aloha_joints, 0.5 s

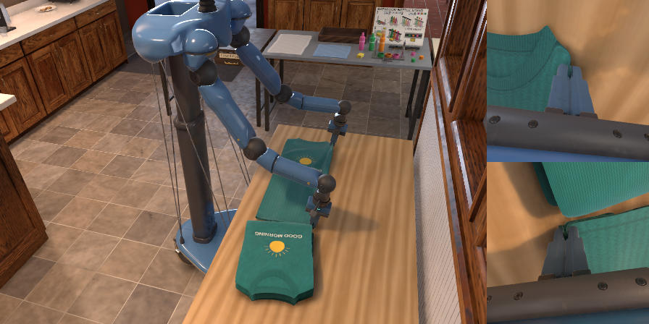R joints 11 30 53 -2 -93 -102, 557 -319 827, -17 0 -99, -99 0 17, 4. L joints 11 30 53 -2 -93 -101, 557 318 827, -17 0 -99, 99 0 -17, 4. Torso joints 753. Base. Camera 694 -1557 2034, -27 77 -58, 95 30 -4
[0.196, 0.525, 0.927, -0.035, -1.618, -1.762, 0.05, 0.199, 0.525, 0.927, -0.032, -1.619, -1.772, 0.05, 0.753, 0.000, 0.000, 0.000]

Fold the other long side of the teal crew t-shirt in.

[0.196, 0.542, 0.894, -0.033, -1.609, -1.762, 0.06, 0.197, 0.536, 0.905, -0.035, -1.609, -1.769, 0.00, 0.753, 0.000, 0.000, 0.000]
